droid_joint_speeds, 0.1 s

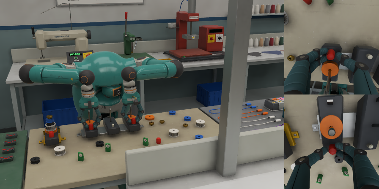R joints 122 68 -81 104 104 -88 -26, 506 -164 73, 0 0 -100, 1 100 0, 20, tips 0 -19 145, 12 17 146, -12 19 146. L joints 121 46 -73 93 -83 97 -15, 509 47 72, 1 6 -100, 0 -100 -6, 20, tips 0 19 145, 12 -18 146, -12 -18 146. Torso joints 368. Base. Camera 1867 -319 688, -90 28 -33, 30 96 -1

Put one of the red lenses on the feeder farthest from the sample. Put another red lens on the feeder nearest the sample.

[0.11, 0.01, 0.09, -0.07, 0.11, -0.16, -0.03, 0.78, 0.000, 0.000, 0.000, 0.000, 0.000, 0.000, 0.000, 0.000, 0.000, 0.13, 0.01, 0.08, -0.08, 0.11, 0.14, -0.03, 0.78, 0.000, 0.000, 0.000, 0.000, 0.000, 0.000, 0.000, 0.000, 0.000, 0.000, 0.000, 0.000, 0.00]
